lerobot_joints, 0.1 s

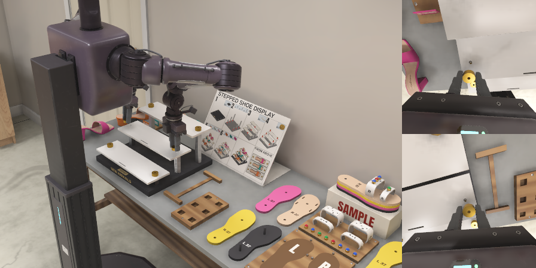R joints 83 39 -113 125 -70 -21 2, 304 -131 159, 1 -1 -100, -15 -99 1, 27. L joints 92 49 -123 125 -67 -9 -28, 298 199 164, -13 2 -99, -18 -98 0, 27. Torso joints 877. Base. Camera -744 -1402 1106, 60 64 -48, 73 -68 1
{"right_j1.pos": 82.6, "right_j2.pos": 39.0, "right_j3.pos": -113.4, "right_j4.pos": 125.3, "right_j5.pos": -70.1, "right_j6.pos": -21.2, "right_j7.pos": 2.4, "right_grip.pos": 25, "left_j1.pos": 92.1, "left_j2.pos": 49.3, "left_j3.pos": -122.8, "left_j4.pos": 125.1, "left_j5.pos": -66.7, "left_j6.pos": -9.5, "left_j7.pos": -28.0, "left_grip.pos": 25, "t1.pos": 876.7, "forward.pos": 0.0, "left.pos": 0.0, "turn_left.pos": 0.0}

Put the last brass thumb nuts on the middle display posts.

{"right_j1.pos": 83.9, "right_j2.pos": 39.5, "right_j3.pos": -114.7, "right_j4.pos": 125.6, "right_j5.pos": -68.4, "right_j6.pos": -20.5, "right_j7.pos": -17.8, "right_grip.pos": 0, "left_j1.pos": 91.5, "left_j2.pos": 49.3, "left_j3.pos": -123.2, "left_j4.pos": 124.8, "left_j5.pos": -66.1, "left_j6.pos": -10.2, "left_j7.pos": -28.5, "left_grip.pos": 0, "t1.pos": 876.9, "forward.pos": 0.0, "left.pos": 0.0, "turn_left.pos": 0.0}
